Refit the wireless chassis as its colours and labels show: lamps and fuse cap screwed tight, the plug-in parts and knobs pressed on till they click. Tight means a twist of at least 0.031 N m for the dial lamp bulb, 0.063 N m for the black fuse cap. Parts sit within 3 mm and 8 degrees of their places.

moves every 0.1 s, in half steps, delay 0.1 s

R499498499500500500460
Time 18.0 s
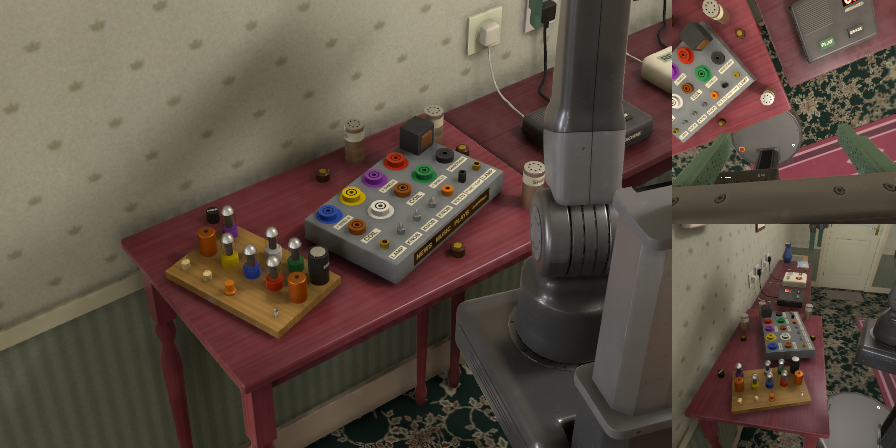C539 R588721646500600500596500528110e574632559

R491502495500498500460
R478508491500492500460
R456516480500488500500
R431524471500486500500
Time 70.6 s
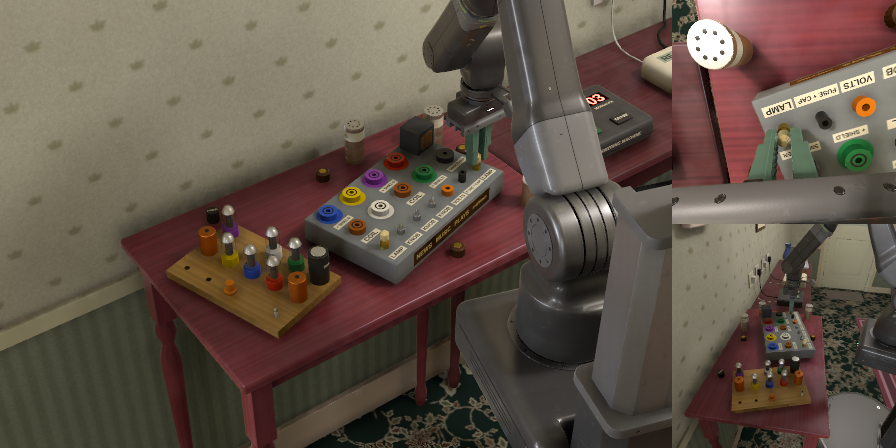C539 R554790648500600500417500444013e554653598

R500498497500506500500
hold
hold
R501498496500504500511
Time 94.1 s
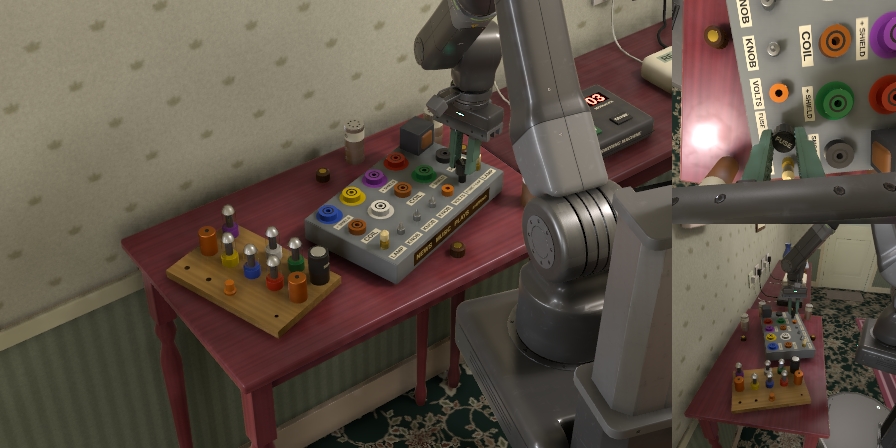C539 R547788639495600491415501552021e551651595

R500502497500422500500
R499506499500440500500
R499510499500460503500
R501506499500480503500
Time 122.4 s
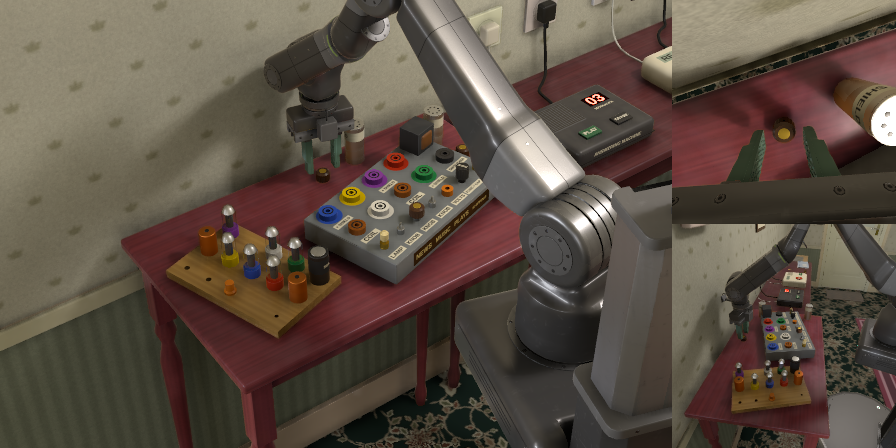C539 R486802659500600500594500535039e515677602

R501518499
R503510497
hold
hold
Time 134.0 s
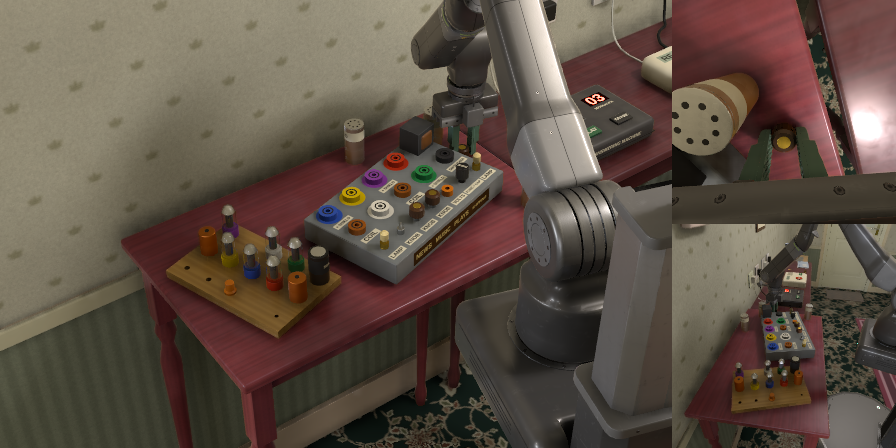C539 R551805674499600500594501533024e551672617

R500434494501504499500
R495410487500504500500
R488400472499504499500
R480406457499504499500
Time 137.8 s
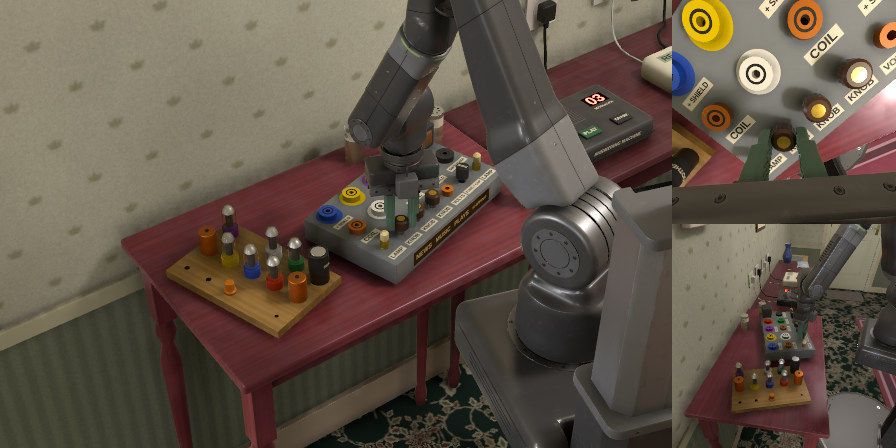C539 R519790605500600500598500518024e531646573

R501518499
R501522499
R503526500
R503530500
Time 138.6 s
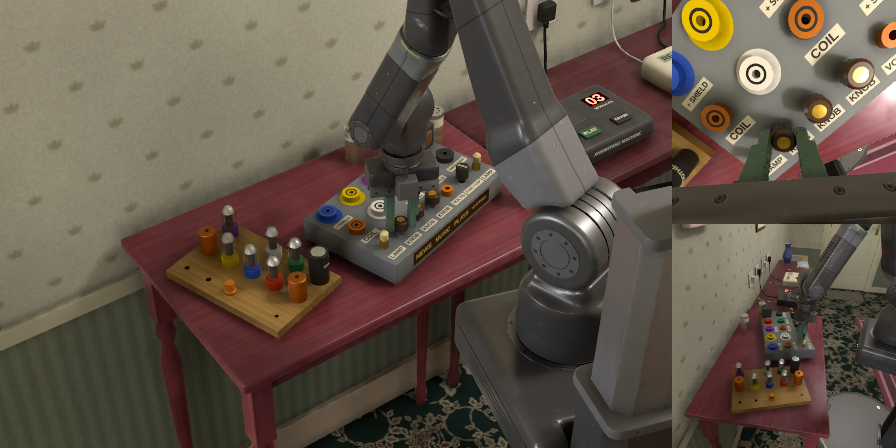C539 R519791605499600500598501518024e531646573

hold
hold
R503498500499500499500
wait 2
R503498500501500499512
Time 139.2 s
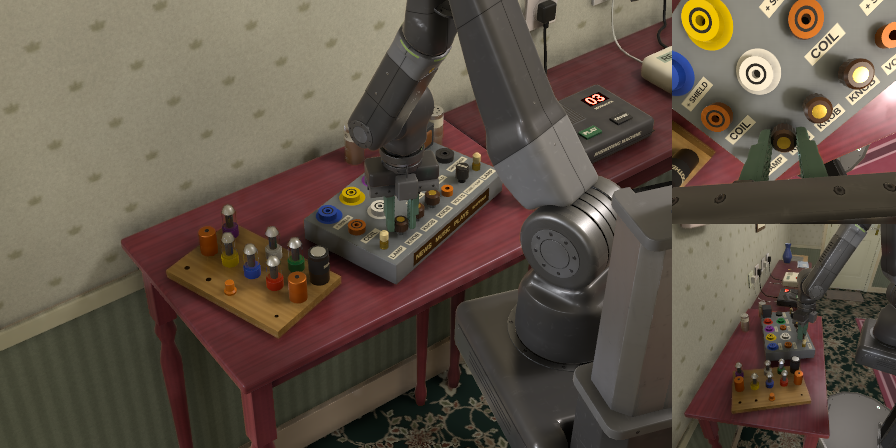C539 R519791605500600500598501518024e531646573

hold
hold
hold
hold
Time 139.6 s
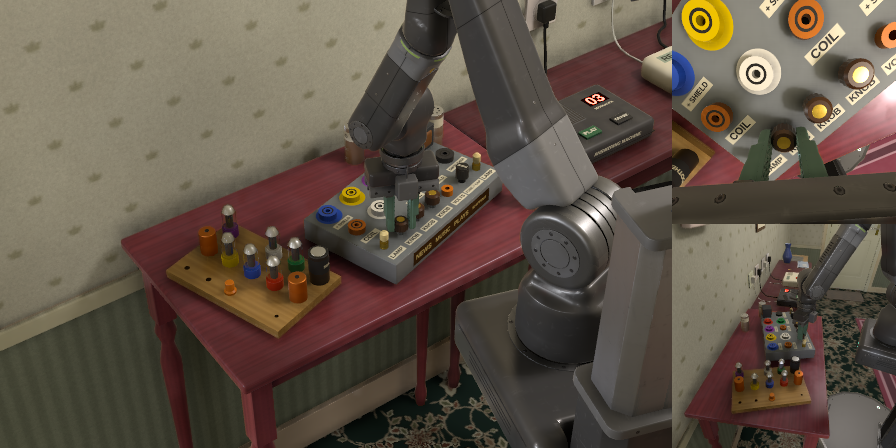C539 R519791605500600500598500518036e531646573

R501498499499500499500
hold
hold
hold
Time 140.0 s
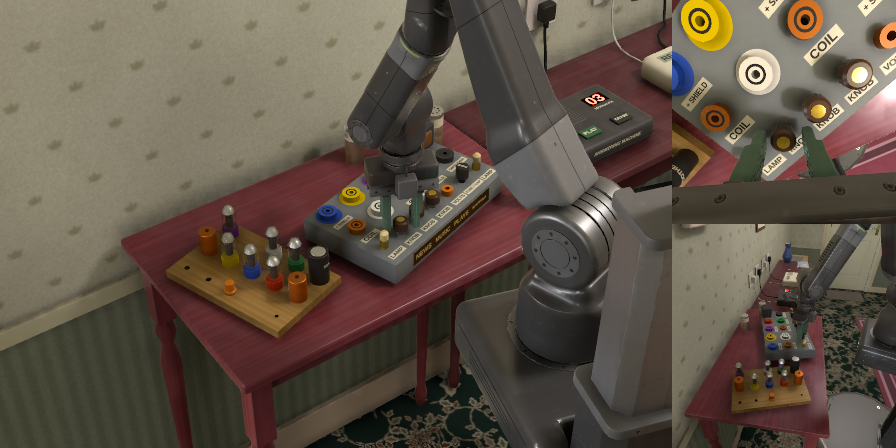C539 R519791605501600500598500518036e531646573

R501486499
R499470499500500500488
R484456493
R464450486
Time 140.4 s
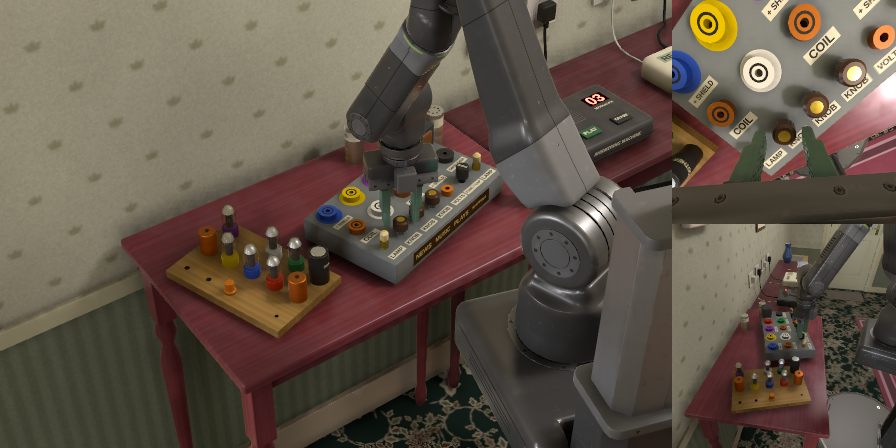C539 R518785604501600500598499518035e535643568

R437458476501498501500
R414472469
R403484466500498500500
R401492468
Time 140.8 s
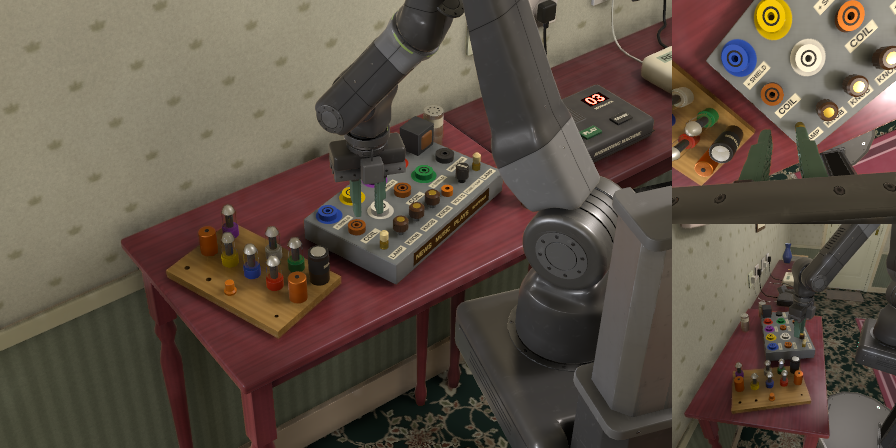C539 R500778598501600500598499519024e532641560

R403498466
R403500466499498501500
R403502466
R403506466499498501500
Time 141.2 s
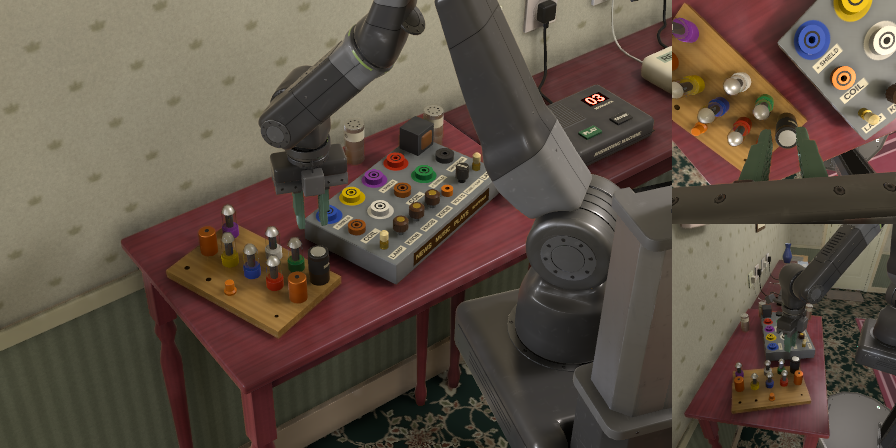C539 R478778590501600500598499520024e521645555

R403508466
R406510466501498501500
R414514469
R426520474499498501500
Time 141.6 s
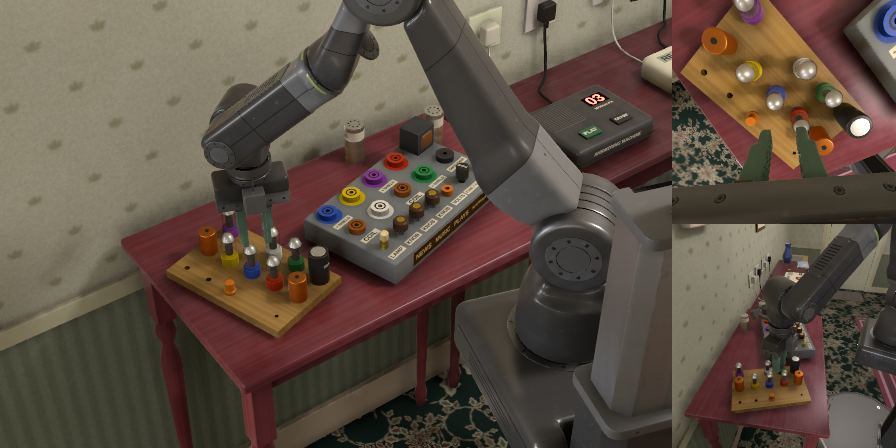C539 R457781583501600501598499521024e510652552

R451522484499498501500
R477520492
R493510496
hold
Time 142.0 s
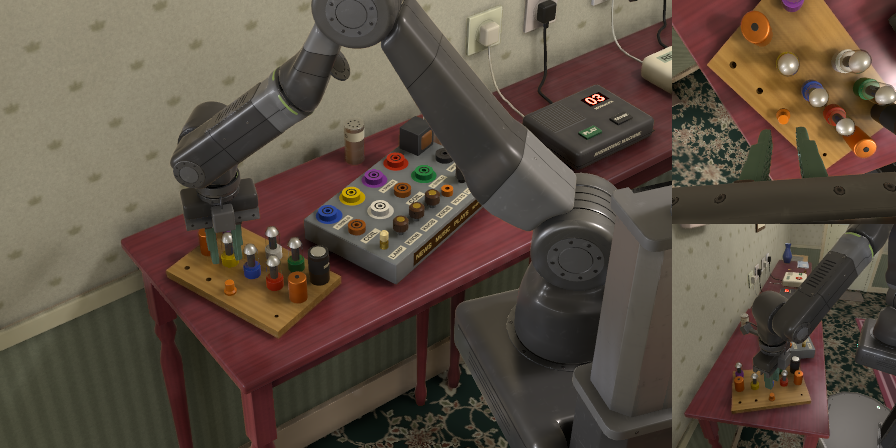C539 R450785580501600500598499522024e504657551

hold
hold
R503508500
R503520500
R503538500500498500500
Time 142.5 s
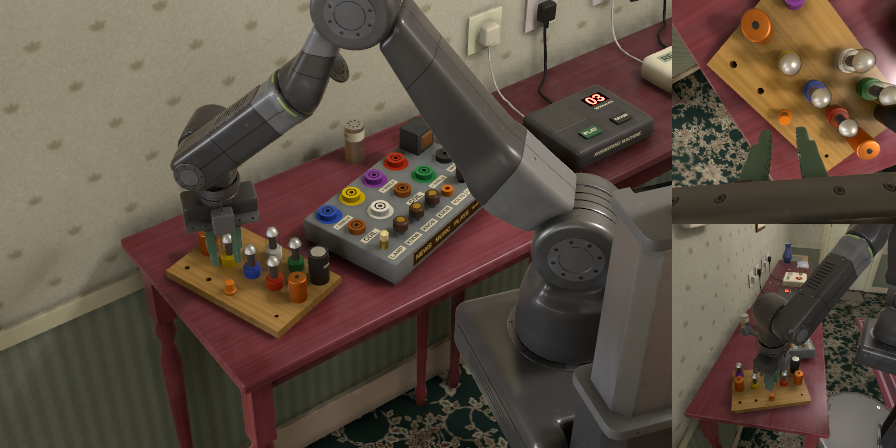C539 R450787580500600500598500522024e503658551

R504552498
R504550498
R503542500
R503528500
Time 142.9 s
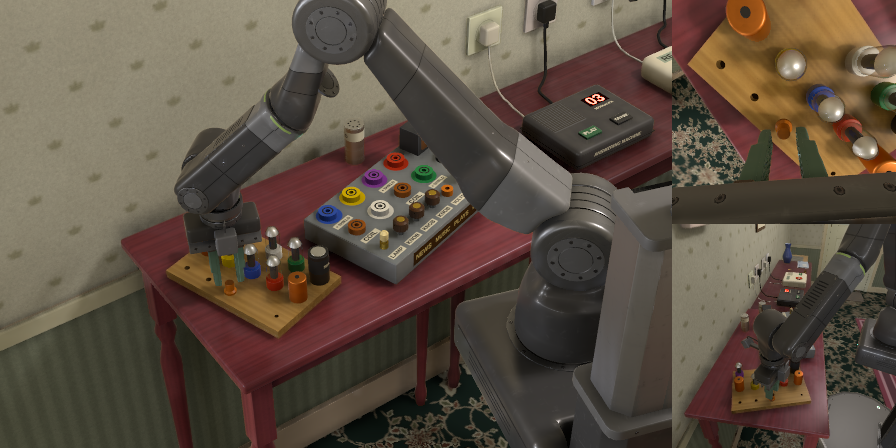C539 R450798580500600500597500523024e497664553

R503516500
hold
hold
R503498500500500500483
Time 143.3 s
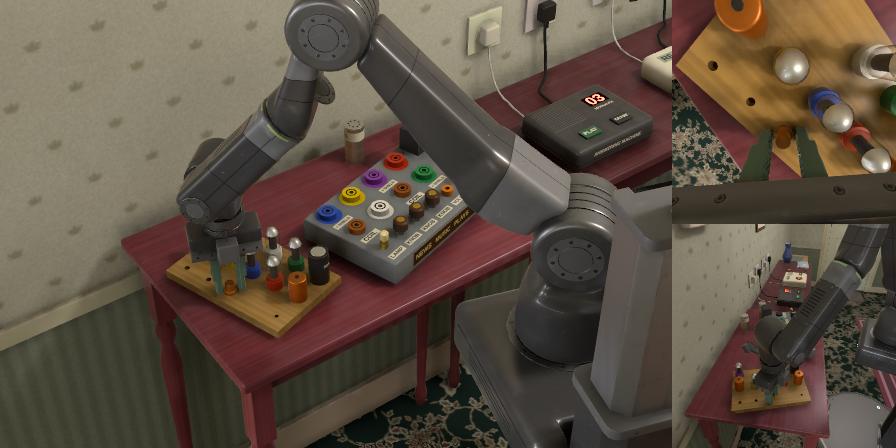C539 R450800580500600500597500523024e496666553

hold
hold
hold
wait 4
R501484499
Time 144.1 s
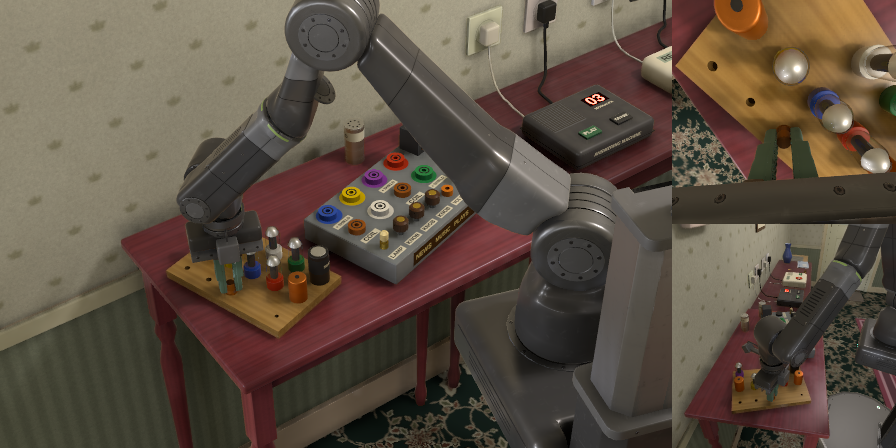C539 R450800580500600500597499523013e496666553

R501464499
R506434503
R516414507
R539414520
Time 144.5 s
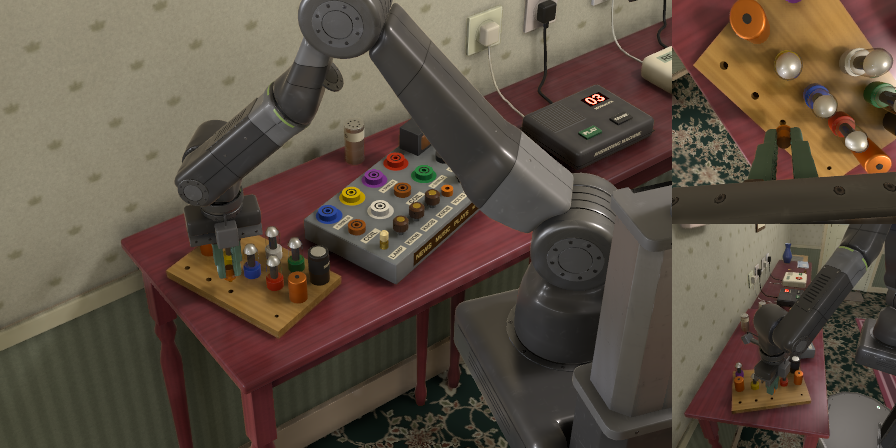C539 R451788581500600500597500523013e503658552

R562428534
R581454543
R592480548
R596494552500498500500
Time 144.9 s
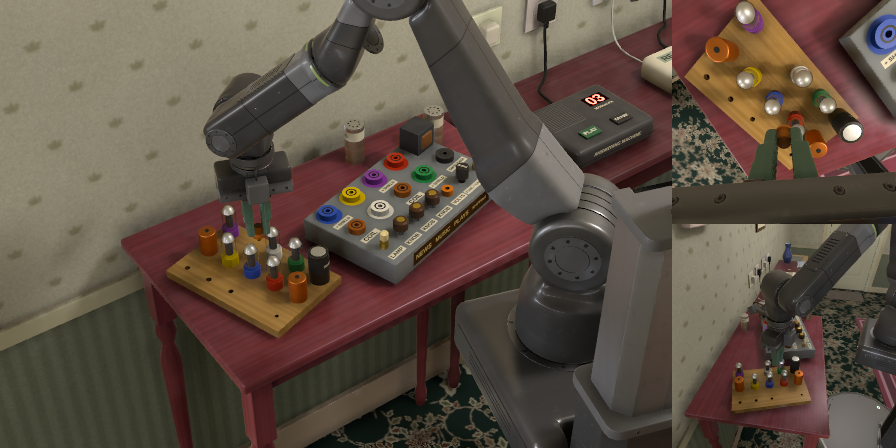C539 R468777590500600500597500523013e517648555

R596498552
R598498551
R598498551
R596498552
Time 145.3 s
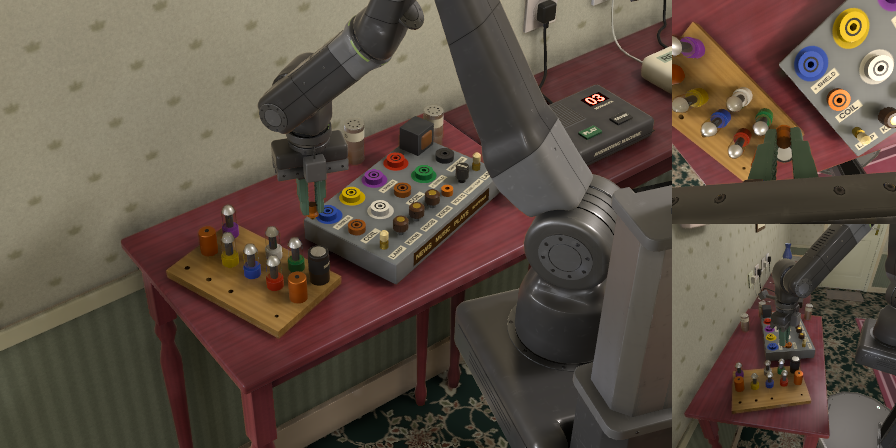C539 R489777602500600500597501524013e527644562

R596500552
R599500552
R598498551
R596498552
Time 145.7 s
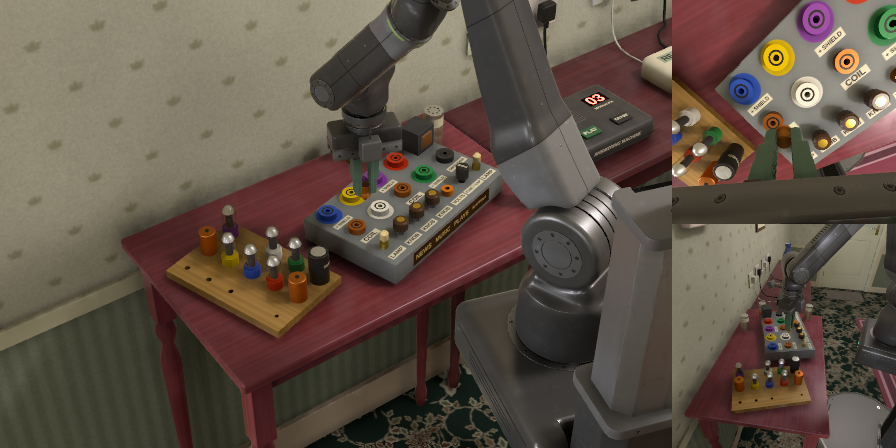C539 R510777614499600499597501524013e537642568

R596500552
R598502551501498499500
R595506551
R583524546
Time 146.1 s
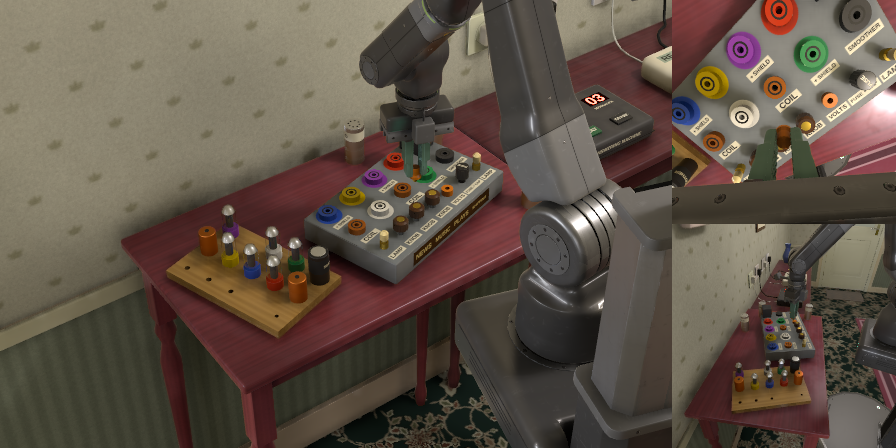C539 R531777625499600500597501525013e546642576

R566538538
R539540520
R516532507
R503516500
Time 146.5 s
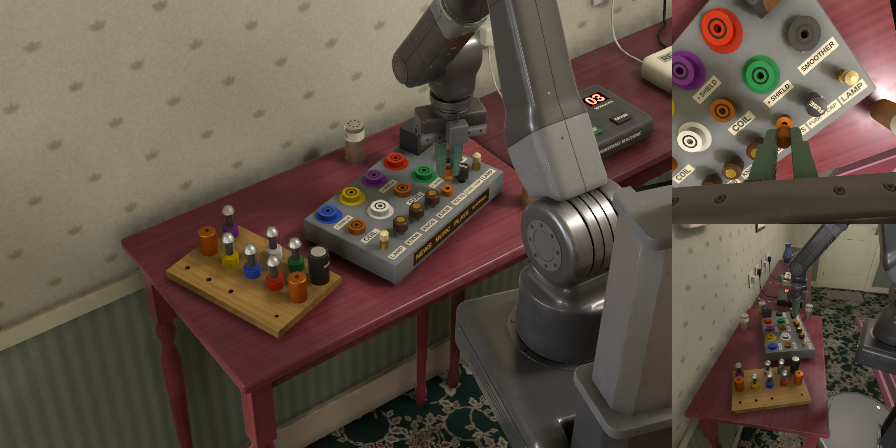C539 R541786631500600500597500525013e547646586

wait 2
R501498499
hold
R500502497
R498504496
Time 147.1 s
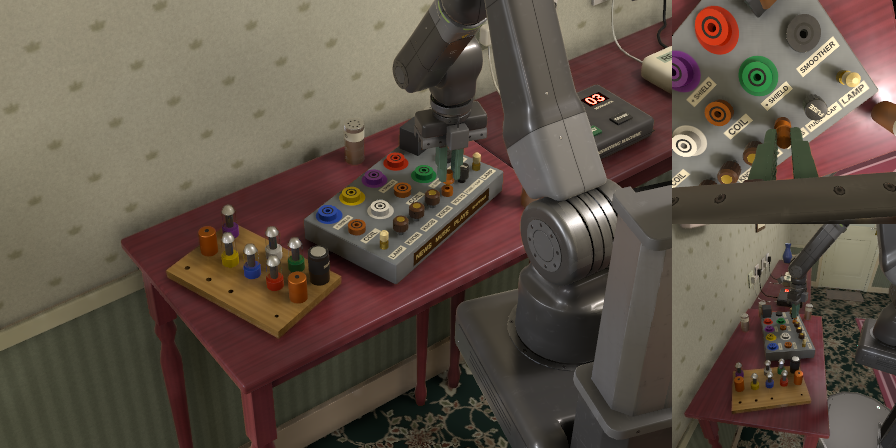C539 R541786631500600500597500525013e546647586

R500506497
R501508499
R501510499
R500512497
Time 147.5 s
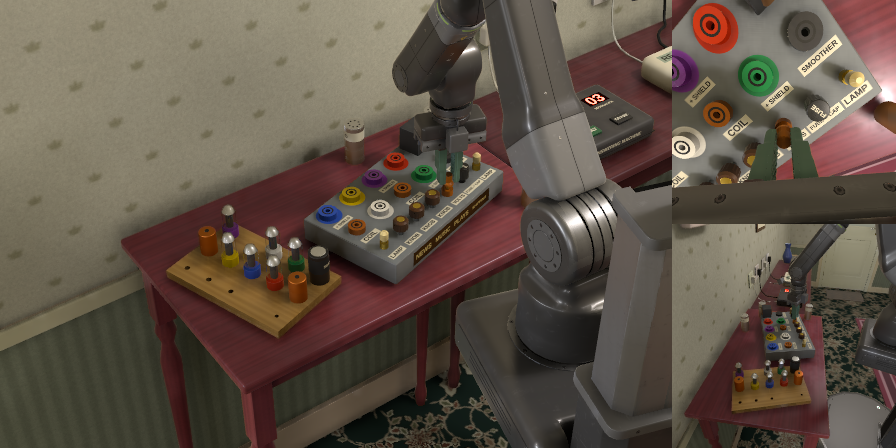C539 R540788631500600500597500525013e546647587

R500516497
R501518499
R501520499
R501524499
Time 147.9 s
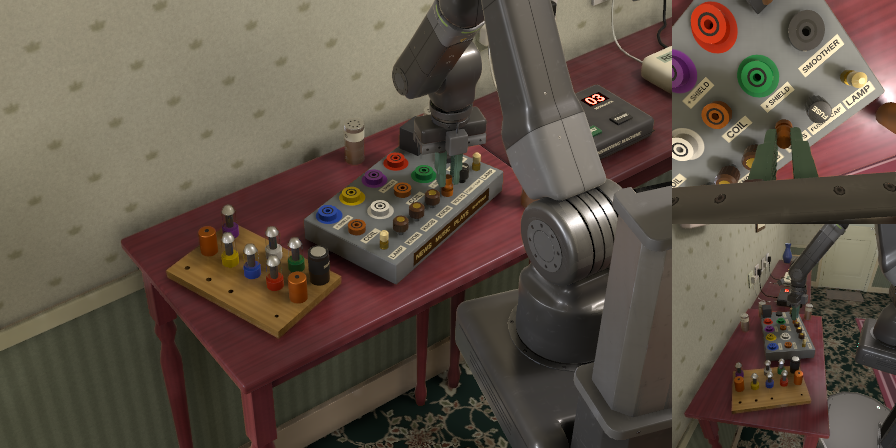C539 R540789631500600500597500525013e545648588

R501528499
R501532499
R501534499
R500500500500500500500
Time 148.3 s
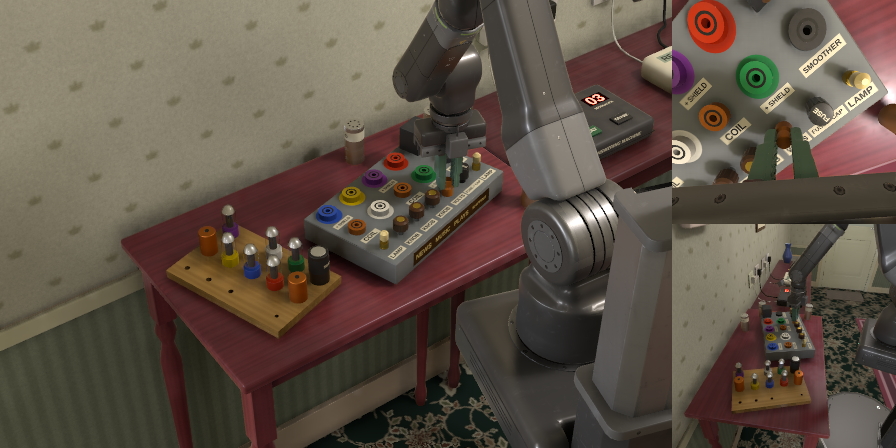C539 R540790631500600501597500525013e545649589

hold
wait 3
R500500500500500500512
R500498500
hold
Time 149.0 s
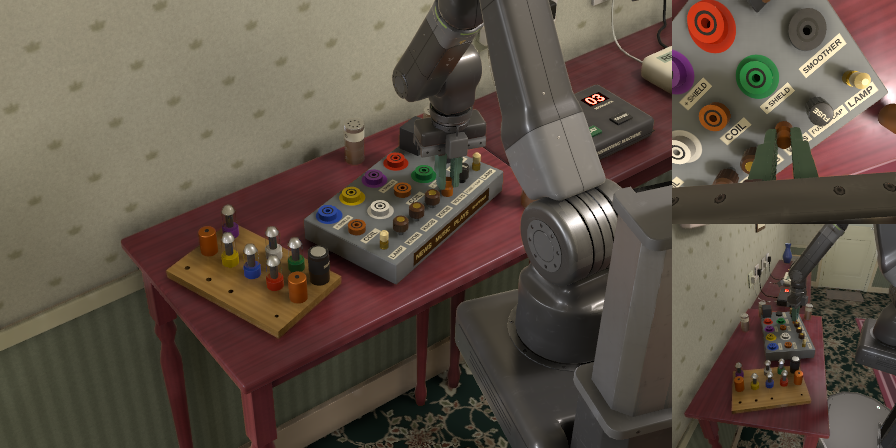C539 R540790631500600500597500525013e545649589

hold
hold
hold
hold
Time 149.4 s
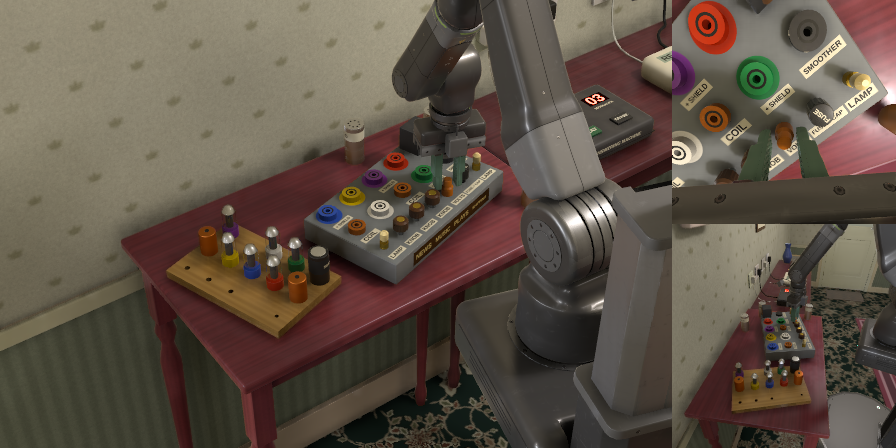C539 R540790631500600500597500525025e545649589

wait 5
R501486499
R498472496
R487464488
R472464474500500500518
R451470459
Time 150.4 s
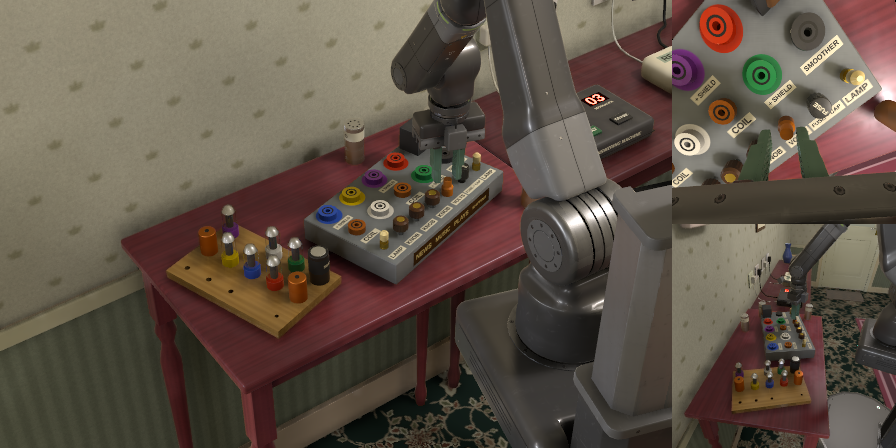C539 R538784629500600501597500525025e546644582

R432478444
R425486437
R423490436499498501500
R423496436
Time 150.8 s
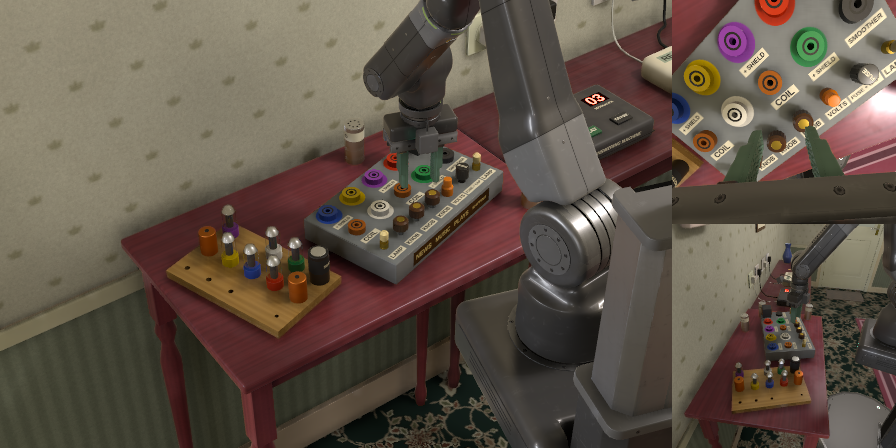C539 R523780617500600501597500525043e540641571

R422498434
R420498436
R420500436
R423504436
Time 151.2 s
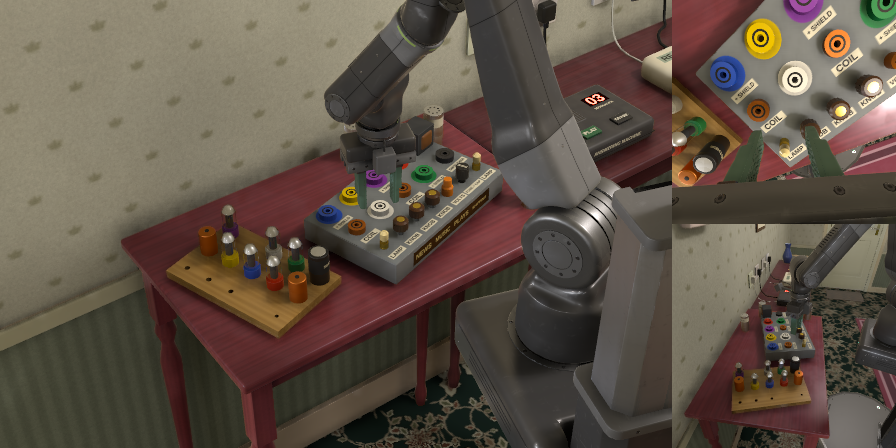C539 R505779603500600501597500526043e532642562

R425508437
R430512443
R441518452499498501500
R461520469
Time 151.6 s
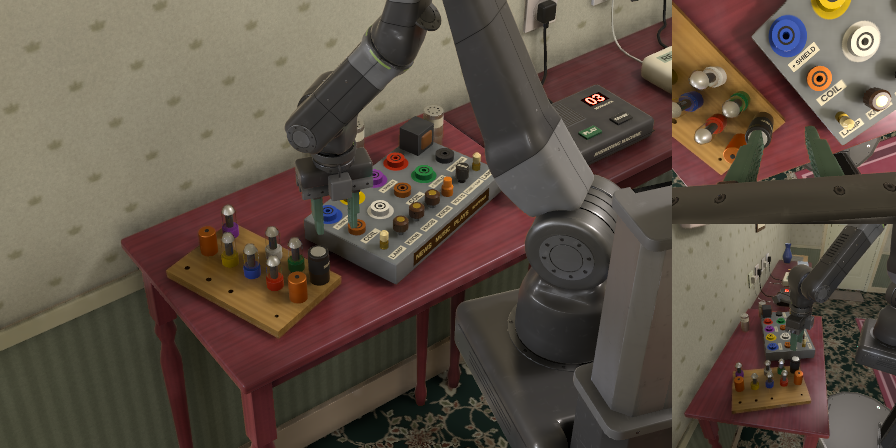C539 R489781590500600501597500526043e524644556

R483518484
R496510493
R501504499500500500500
R501500501
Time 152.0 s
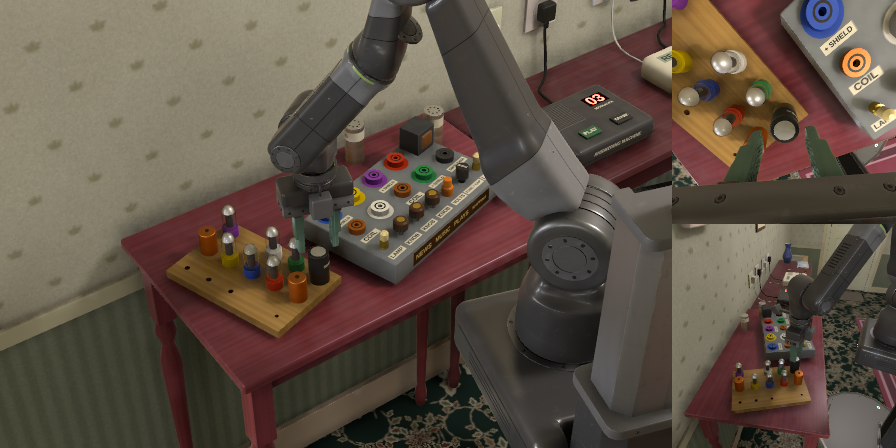C539 R485785586500600500596500526043e520646555

hold
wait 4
R503498500
hold
hold
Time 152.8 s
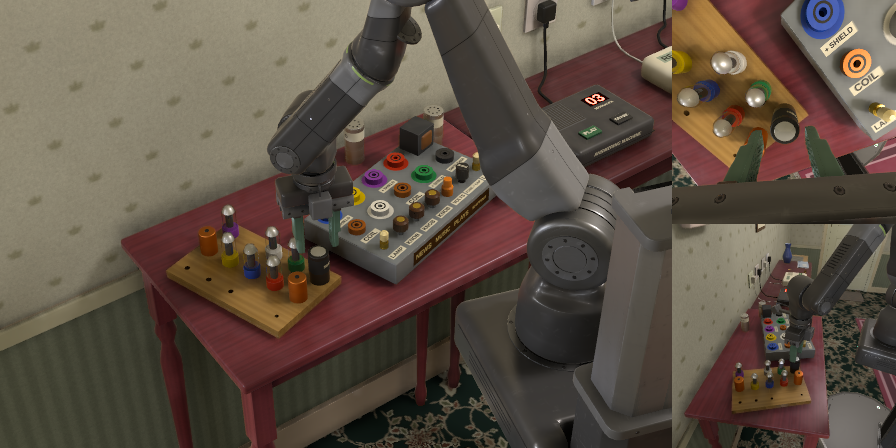C539 R485785586500600500596500527043e520646555

R501500501
R501506501
R504520501
R506536500
R503548500
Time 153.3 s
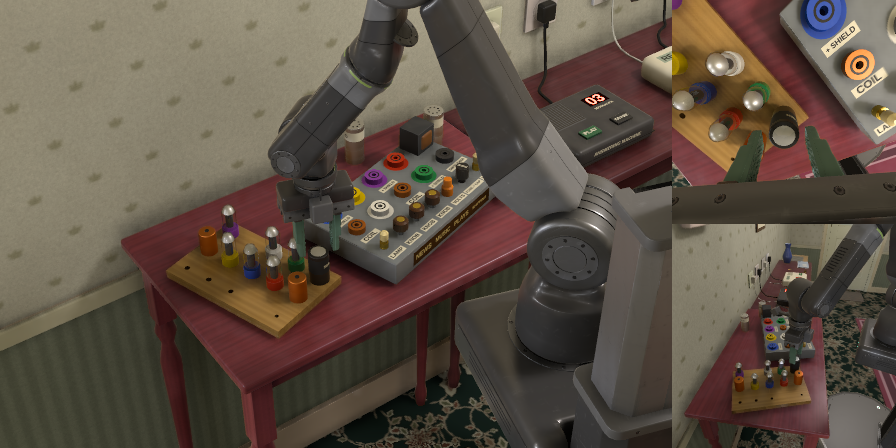C539 R486789587500600500596500527043e517649557

R501546499
R503532500
R503518500
hold
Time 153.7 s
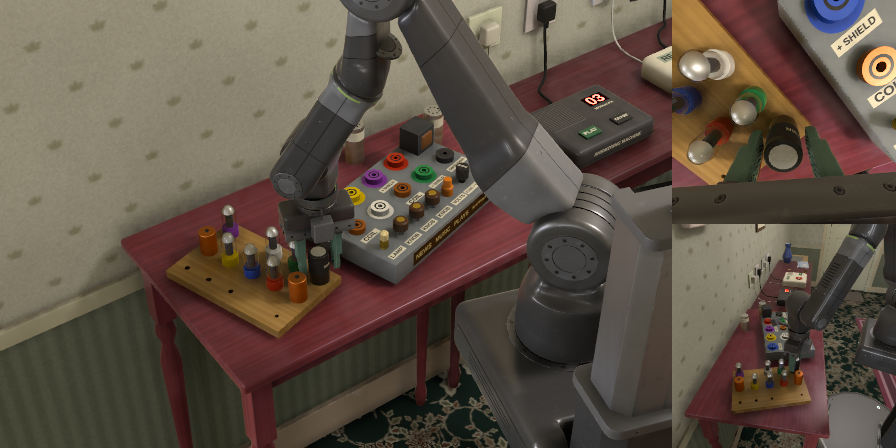C539 R486797587500600500596500527043e511653559

hold
R501498499500500500480
hold
hold
hold
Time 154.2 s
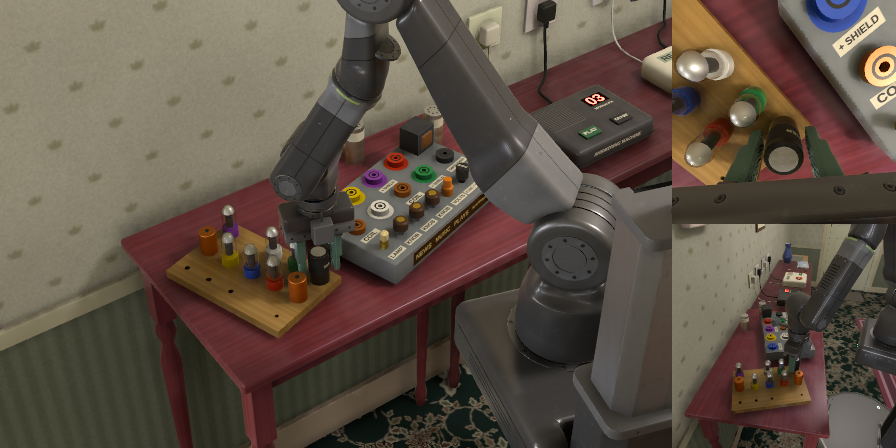C539 R485797587500600500596500527039e511654559

hold
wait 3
R503484500
R506466503
R518446519
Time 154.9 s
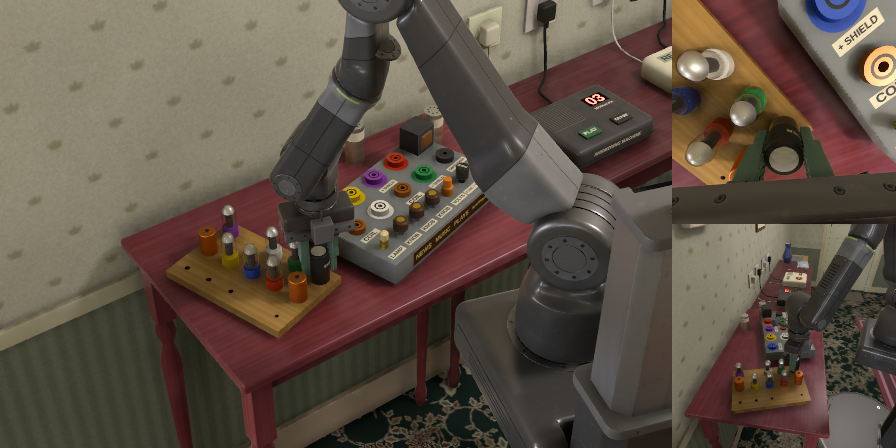C539 R486795587500600500596500527032e514651559

R532434536
R548442557
R560458573
R566472581
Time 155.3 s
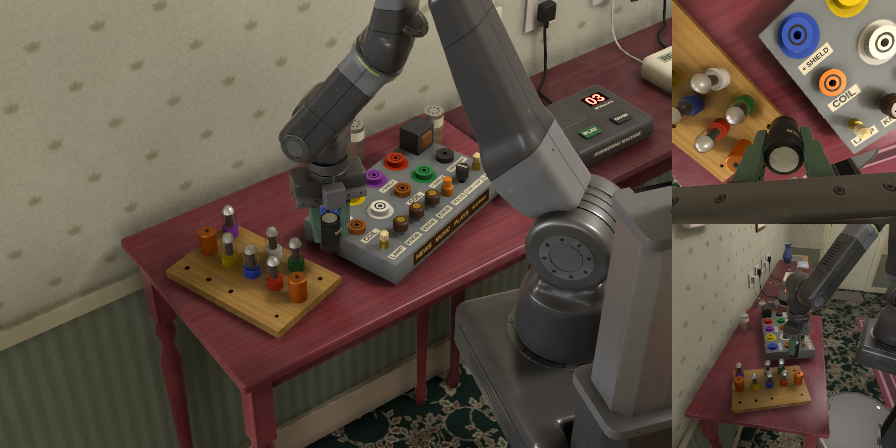C539 R494783597500600500596500527032e527644562

R570482583
R570488583
R569492584
R570494586
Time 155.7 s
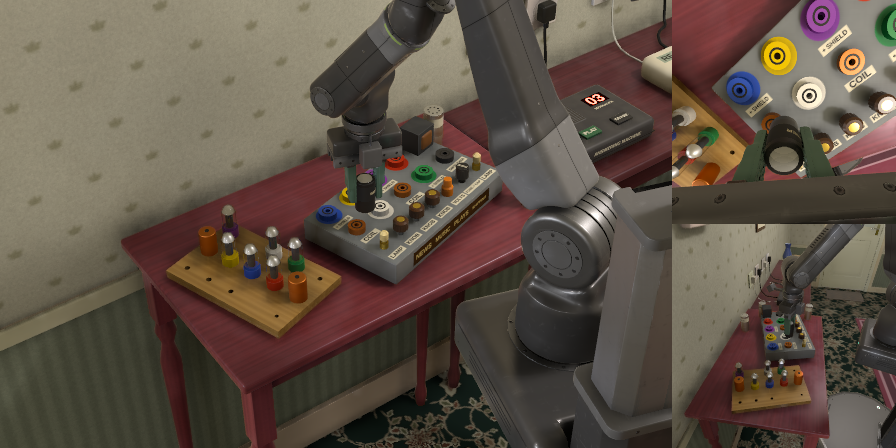C539 R508779615500600500596501526032e535644572

R570496586
R569496584
R569498584
R570500583
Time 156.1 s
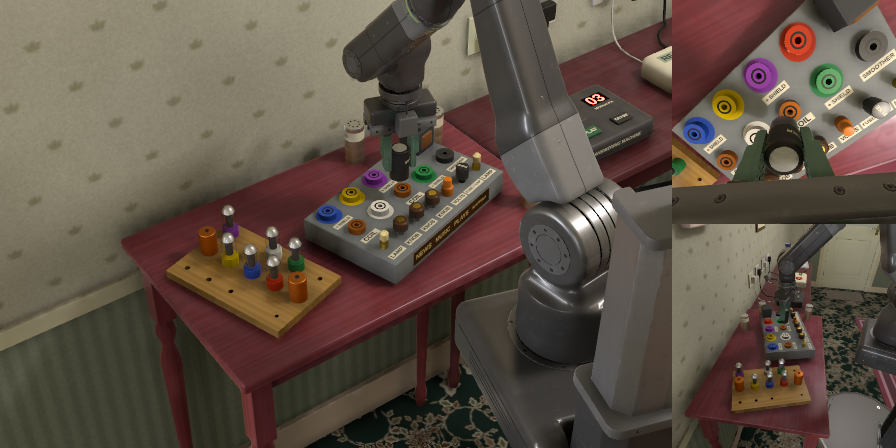C539 R523778634500600500596500526032e542646583

R569502581
R563508576
R556514566
R538518544
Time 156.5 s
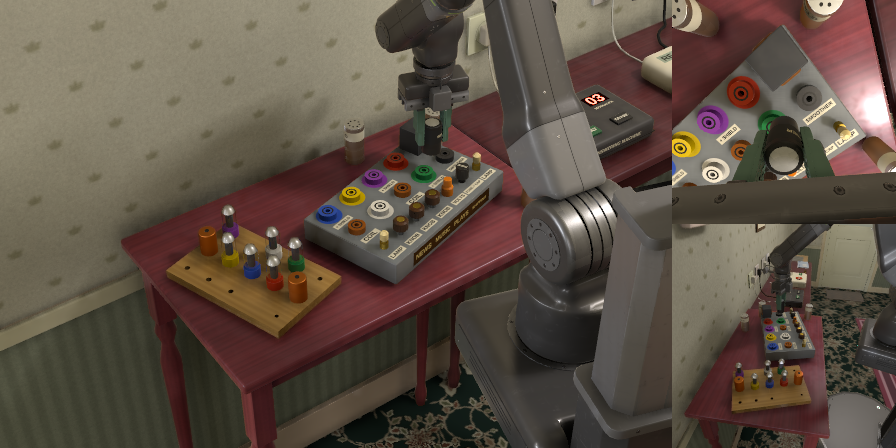C539 R538780652500600499596500526032e548651594

R520518522
R507510507
hold
hold
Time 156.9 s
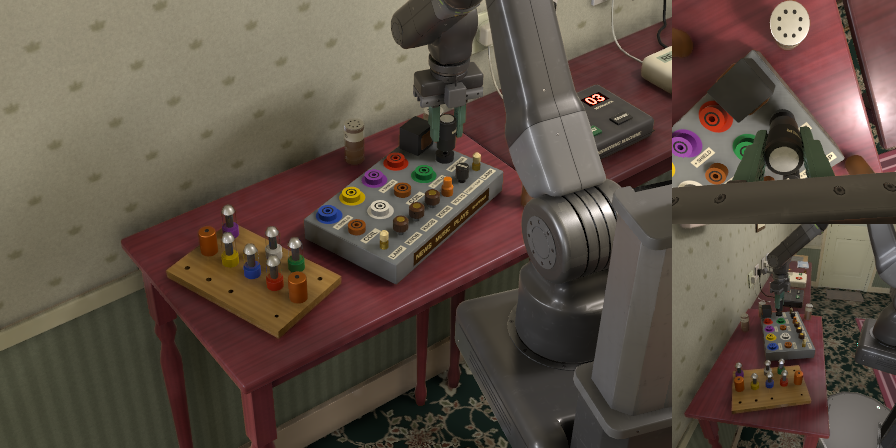C539 R542783657500600500596500527032e549653597

hold
hold
R500500497
R498500496
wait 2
